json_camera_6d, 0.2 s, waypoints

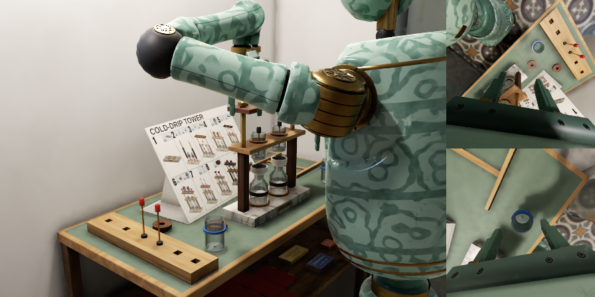R 367 -7 1580, 1 90 43, 100 -4 6, 74. L 55 -92 1099, 2 96 29, -99 -2 11, 54. Base. Camera 564, -2 -96 -27
{"right": {"position": [0.367, -0.007, 1.580], "rotation": [-0.074, -0.431, 0.899, 0.997, -0.037, 0.065], "gripper": 0.074}, "left": {"position": [0.055, -0.092, 1.099], "rotation": [-0.110, 0.290, -0.951, -0.994, -0.016, 0.110], "gripper": 0.054}, "base": [0.000, 0.000, 0.000]}

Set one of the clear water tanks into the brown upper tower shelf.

{"right": {"position": [0.368, 0.000, 1.582], "rotation": [-0.074, -0.438, 0.896, 0.997, -0.033, 0.066], "gripper": 0.074}, "left": {"position": [0.051, -0.079, 1.085], "rotation": [0.045, 0.287, -0.957, -0.999, 0.034, -0.037], "gripper": 0.054}, "base": [0.000, 0.000, 0.000]}
